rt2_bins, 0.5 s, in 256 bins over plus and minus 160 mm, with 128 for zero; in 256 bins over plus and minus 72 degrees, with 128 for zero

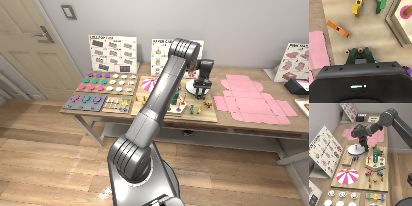R 328 -560 40, -30 17 -94, 50 87 0, 27. Camera -98 -33 685, 59 -24 -77, -38 -92 0

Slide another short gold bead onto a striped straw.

0 128 128 137 128 128 128 231
